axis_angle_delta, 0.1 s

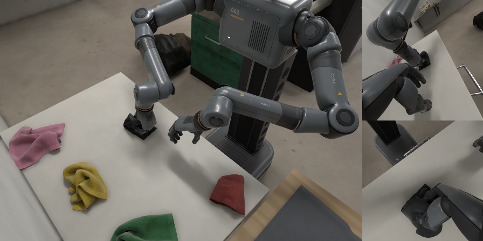R 559 -170 165, 13 -76 -64, -12 63 -77, 13, tips 17 34 122, 25 63 124, 6 63 124, -14 59 121. L 512 59 215, 0 -1 -100, -32 95 -1, 43, tips 17 -17 124, 26 -76 125, 6 -77 125, -15 -77 121. Base. Camera 941 459 953, -48 -47 -74, -70 71 0

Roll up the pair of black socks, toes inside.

right position: 0.0 0.2 -0.2; rotation: -1.00 -0.07 0.04 1.5; gripper: 0.0; thumb: 0.1 0.7 -0.2; index: 0.0 -0.3 -0.1; middle: 0.0 -0.2 -0.1; ring: 0.0 0.0 0.0
left position: 0.0 0.0 0.0; gripper: 4.3; thumb: 0.0 0.0 0.0; index: 0.0 0.0 0.0; middle: 0.0 0.0 0.0; ring: 0.0 0.0 0.0
base: 0.0 0.0 0.0
